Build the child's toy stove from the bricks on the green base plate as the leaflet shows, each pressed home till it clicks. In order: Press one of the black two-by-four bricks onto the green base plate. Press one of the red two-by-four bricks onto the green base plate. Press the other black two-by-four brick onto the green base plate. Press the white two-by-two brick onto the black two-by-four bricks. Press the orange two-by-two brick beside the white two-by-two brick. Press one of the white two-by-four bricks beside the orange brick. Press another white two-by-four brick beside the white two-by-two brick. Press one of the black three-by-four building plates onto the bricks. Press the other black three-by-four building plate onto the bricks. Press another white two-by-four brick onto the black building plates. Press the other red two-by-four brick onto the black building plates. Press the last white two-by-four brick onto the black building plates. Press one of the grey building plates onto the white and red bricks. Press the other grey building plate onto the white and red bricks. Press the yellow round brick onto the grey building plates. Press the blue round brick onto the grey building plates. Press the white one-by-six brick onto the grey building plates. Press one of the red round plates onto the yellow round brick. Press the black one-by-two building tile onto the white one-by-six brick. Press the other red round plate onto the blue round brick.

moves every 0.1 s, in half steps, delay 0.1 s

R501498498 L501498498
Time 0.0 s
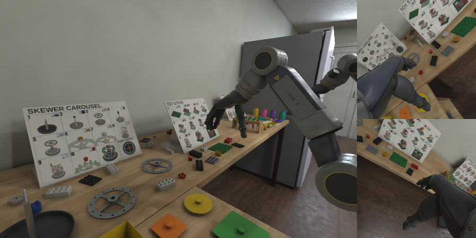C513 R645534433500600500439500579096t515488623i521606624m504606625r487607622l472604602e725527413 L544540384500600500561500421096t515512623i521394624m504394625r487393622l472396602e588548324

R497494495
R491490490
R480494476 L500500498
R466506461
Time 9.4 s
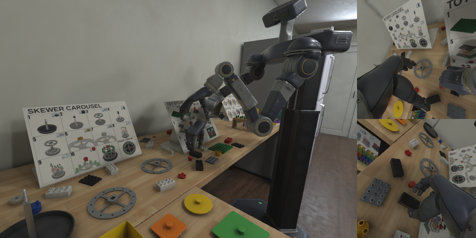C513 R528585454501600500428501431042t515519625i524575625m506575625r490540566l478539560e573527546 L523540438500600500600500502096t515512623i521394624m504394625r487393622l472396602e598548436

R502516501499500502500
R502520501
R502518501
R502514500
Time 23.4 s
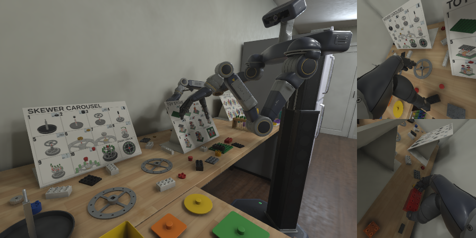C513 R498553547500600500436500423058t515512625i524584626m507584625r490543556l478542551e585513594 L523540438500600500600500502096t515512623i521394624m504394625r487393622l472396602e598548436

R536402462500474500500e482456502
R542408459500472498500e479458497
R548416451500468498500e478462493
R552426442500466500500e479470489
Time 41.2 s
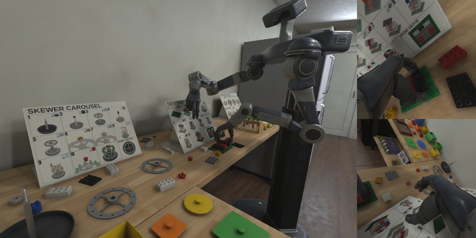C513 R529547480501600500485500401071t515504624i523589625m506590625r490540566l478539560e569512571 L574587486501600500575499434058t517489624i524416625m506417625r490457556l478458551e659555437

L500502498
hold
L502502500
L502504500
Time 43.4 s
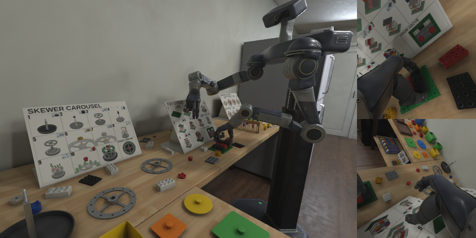C513 R529547480500600500485500401071t515504624i523589625m506590625r490540566l478539560e569512571 L573588486500600501575501434058t516490624i524418625m506418625r490457556l478458551e660554437

L502500500
L502502501500502500500
L502504501
hold
L500500498
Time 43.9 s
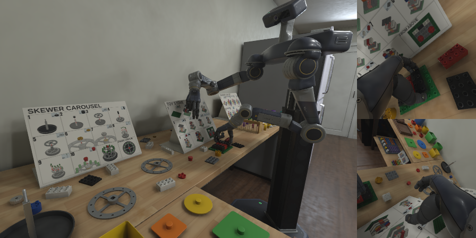C513 R529547480501600500485500401071t515504624i523589625m506590625r490540566l478539560e569512571 L573589487500600501575500433058t516490624i524418625m506418625r490457556l478458551e660554437

L500500498
L501502498
hold
L502504500
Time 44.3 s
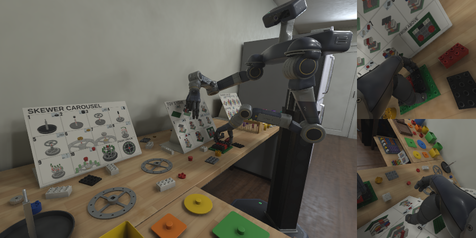C513 R529547480501600500485500401071t515504624i523589625m506590625r490540566l478539560e569512571 L573589486500600501575500433058t516490624i524418625m506418625r490457556l478458551e660554437

L500506500
L502508500t503464493
L502512500
L502518500
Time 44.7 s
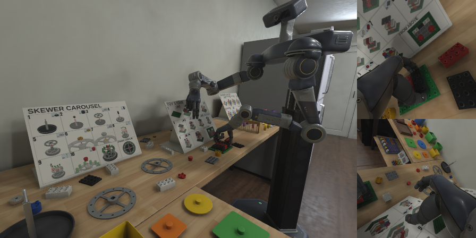C513 R529547480500600500485500401071t515504624i523589625m506590625r490540566l478539560e569512571 L573590486500600501575501433058t516490624i524418625m506418625r490457556l478458551e660554437

L502522500
L502528500
L502532500
hold
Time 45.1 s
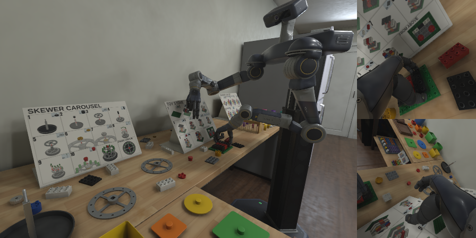C513 R530547480500600500485500401071t515504624i523589625m506590625r490540566l478539560e569512571 L573590486500600501575501434058t516491624i524419625m506419625r490457556l478458551e660554437

hold
hold
L504516499
L502502500500500500500t501471496i499512499m500511498
L502500500t500491500i500504500m500504500
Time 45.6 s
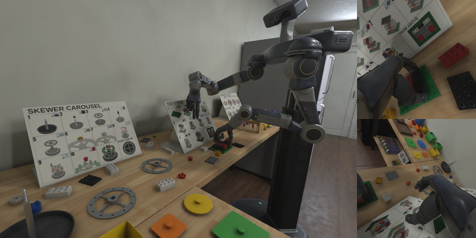C513 R529547480500600500485500401071t515504624i523589625m506590625r490540566l478539560e569512571 L573590486500600501575501433058t516491624i524419625m506419625r490457556l478458551e659555437

Lt500501500i500499500m500499500
Lt500502500i500498500m500498500
Lt500503500i500497500m500497500
Lt500504500i500496500m500497500
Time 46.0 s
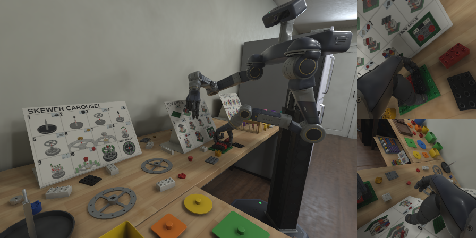C513 R529547480501600500485500401071t515504624i523589625m506590625r490540566l478539560e569512571 L573590486500600501575501434063t516494624i524416625m506416625r490457556l478458551e660554437

Lt500505500i500494500m500493500r500502504l500500503
Lt500502500i500496500m500492500l500501503
Lm500493500r500502507l501502506
Lt500498500m500495500r500500504l500501503
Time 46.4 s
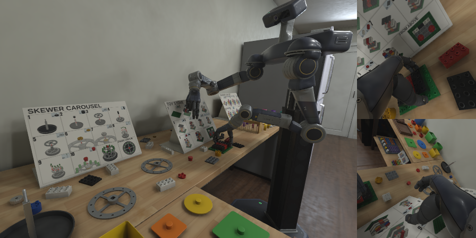C513 R529547480501600500485500401071t515504624i523589625m506590625r490540566l478539560e569512571 L573590486500600501575501434073t515498624i524411625m506409625r490459559l478459554e660554437

L502498500m500501500r500500503l500500503
L504492499m500503500r500500502l500500502
L506488499498498500500
L504490501r500500502
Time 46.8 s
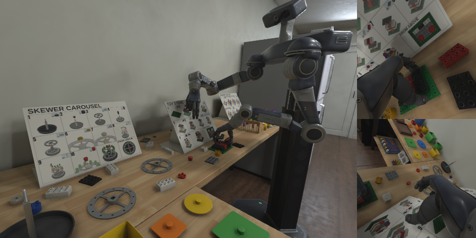C513 R529547480501600500485500401071t515504624i523589625m506590625r490540566l478539560e569512571 L573589486500600501575501434071t515496624i524411625m506409625r490459563l478460558e660554437

Lr500500502l501500501
hold
L502500500t500495500i500504500m500504500r500501501l501501501
Li500505500m500505500l500501501
Lt499495500m500505500
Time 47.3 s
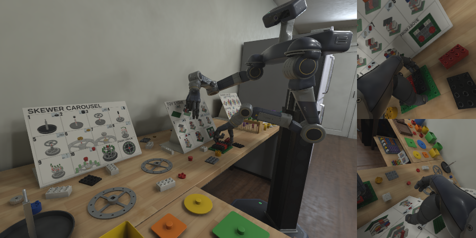C513 R529547480501600500485500401071t515504624i523589625m506590625r490540566l478539560e569512571 L573588486500600500575500434069t516495624i524412625m506411625r490459566l479460559e660554436

Lt499495500i500505500m500505500
Lt499500500i499500500m500505500
Lt500494500i499502500m500502500
Lt501481498i499508499m500507499r500500498l500499498
Lt502468495i499515499m500513498r500500497l501500497
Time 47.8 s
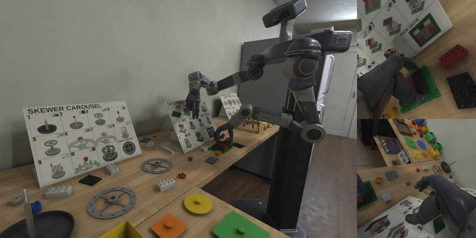C513 R529547480501600500485500401071t515504624i523589625m506590625r490540566l478539560e569512571 L573588486500600500575500434062t515492624i523416625m506416625r490460566l479461560e660554436

L502500500t503466493i499516498m500515497l501500497
L502508500t503465493i499519498m500518496r500500497l501499497
L502516500r500500497l501500497
L502522500l500500498
